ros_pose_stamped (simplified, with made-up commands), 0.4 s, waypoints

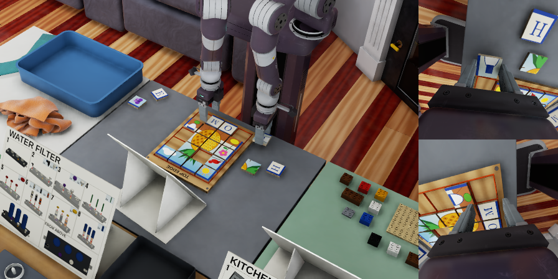R 240 -55 51, -1 1 -100, -100 4 1, 62. L 231 158 48, 0 0 -100, 99 10 0, 50. Base. Camera 1512 750 1389, -60 -38 -70, -56 83 3
right_pose: {position: {x: 0.2403, y: -0.0548, z: 0.0514}, orientation: {x: 0.692, y: -0.722, z: -0.005, w: 0.001}}
right_gripper: {position: 0.0620}
left_pose: {position: {x: 0.2310, y: 0.1575, z: 0.0484}, orientation: {x: 0.670, y: 0.742, z: 0.003, w: 0.001}}
left_gripper: {position: 0.0500}
base: {forward: 0.0000, left: 0.0000, turn_left: 0.000}

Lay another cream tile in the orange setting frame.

right_pose: {position: {x: 0.2323, y: -0.1688, z: 0.0580}, orientation: {x: 0.622, y: -0.783, z: -0.003, w: 0.000}}
left_pose: {position: {x: 0.2961, y: 0.0717, z: 0.0620}, orientation: {x: 0.435, y: 0.900, z: 0.000, w: -0.004}}
left_gripper: {position: 0.0460}
base: {forward: -0.0001, left: 0.0000, turn_left: 0.000}
